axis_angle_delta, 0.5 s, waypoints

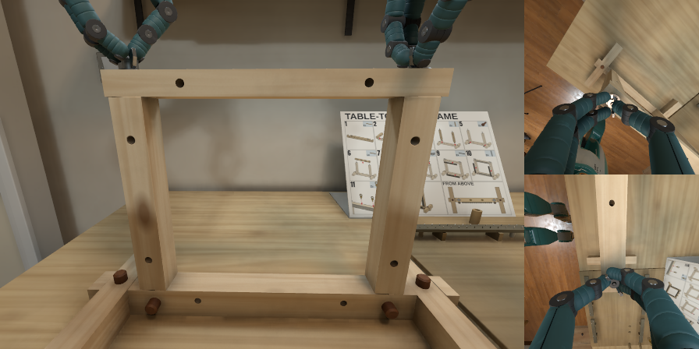R 460 -158 323, 1 0 -100, 100 0 1, 1, tips 0 -9 143, 12 1 144, -12 15 146. L 470 143 331, 1 1 -100, 60 -80 0, 1, tips 0 9 142, 12 -10 146, -12 -8 145. Base. Head 0 15. Camera 201 0 266, 96 0 -27, 0 -100 0

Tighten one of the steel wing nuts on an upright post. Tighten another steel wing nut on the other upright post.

right position: 0.0 -0.1 0.1; rotation: 0.14 0.69 -0.71 0.2; gripper: 0.0; thumb: 0.0 2.7 -1.7; index: 0.0 -1.7 -1.0; middle: 0.0 -3.0 -1.6
left position: -0.2 -0.4 1.9; rotation: 0.00 0.00 1.00 28.6; gripper: 3.0; thumb: 0.0 1.4 0.2; index: 0.0 -1.3 0.0; middle: 0.0 -1.5 0.1
base: 0.0 0.0 0.0
head: -0.1 0.0
